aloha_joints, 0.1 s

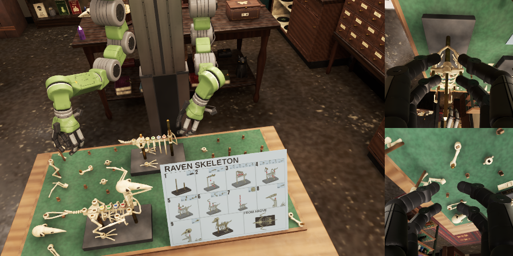R joints 23 -17 79 54 131 128 47, 502 -396 187, 19 -15 -97, 46 88 -5, 24, tips 18 -20 146, 18 20 147, -18 20 146, -18 -20 146. L joints -4 -17 71 63 152 145 -41, 477 52 192, 0 -46 -89, 100 1 -1, 24, tips 18 20 147, 18 -20 146, -18 -19 146, -18 19 146. Torso joints 835. Base. Camera 1310 14 979, -73 7 -69, 13 99 -4
[-0.071, -0.302, 1.244, 1.094, 2.648, 2.539, -0.717, 0.19, 0.018, 0.020, 0.147, 0.018, -0.020, 0.146, -0.018, -0.019, 0.146, -0.018, 0.019, 0.146, 0.405, -0.300, 1.378, 0.938, 2.280, 2.231, 0.826, 0.19, 0.018, -0.020, 0.146, 0.018, 0.020, 0.147, -0.018, 0.020, 0.146, -0.018, -0.020, 0.146, 0.835, 0.000, 0.000, 0.000]

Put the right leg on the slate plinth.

[-0.071, -0.302, 1.244, 1.093, 2.648, 2.540, -0.717, 0.19, 0.018, 0.020, 0.147, 0.018, -0.020, 0.146, -0.018, -0.020, 0.146, -0.018, 0.020, 0.146, 0.505, -0.227, 1.322, 0.882, 2.399, 2.155, 0.630, 0.19, 0.018, -0.020, 0.146, 0.018, 0.020, 0.147, -0.018, 0.020, 0.146, -0.018, -0.019, 0.147, 0.835, 0.000, 0.000, 0.000]
